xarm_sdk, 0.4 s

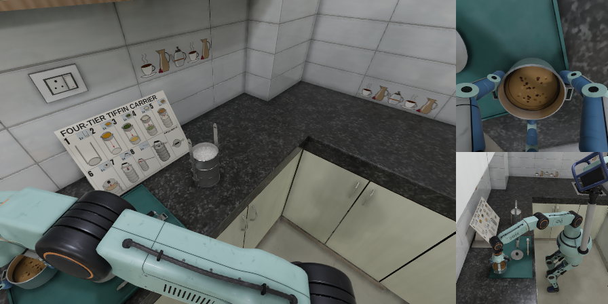R 572 361 54, 0 -1 -100, 76 65 -1, 98, tips 0 -57 147, 49 28 147, -50 29 147. Base. Camera 31 149 656, 51 -55 -67, -73 -68 0
arm.set_servo_cartesian([571.8, 360.8, 54.0, -179.6, 0.2, 130.7])
arm.set_gripper_position(587)
arm.move_thumb(0.0, -56.9, 146.7)
arm.move_index(49.1, 28.2, 147.2)
arm.move_middle(-50.1, 28.8, 147.0)
base.move(0.0, 0.0, 0.0)

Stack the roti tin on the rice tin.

arm.set_servo_cartesian([572.2, 358.1, 118.9, -179.7, 0.3, 130.7])
arm.set_gripper_position(498)
arm.move_thumb(0.0, -33.4, 143.8)
arm.move_index(19.3, 11.0, 142.1)
arm.move_middle(-19.3, 10.7, 141.8)
base.move(0.0, 0.1, 0.0)
